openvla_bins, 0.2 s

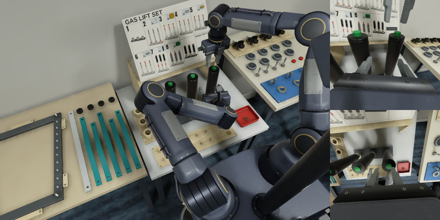R 211 -210 1027, 5 59 81, 92 -34 20, 35. L 208 -100 1071, -12 -59 80, 99 -15 4, 75. Base. Camera 1051, -5 -59 -81

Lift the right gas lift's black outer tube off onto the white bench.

136 131 138 128 128 128 81 143 114 137 128 131 132 173 128 128 128
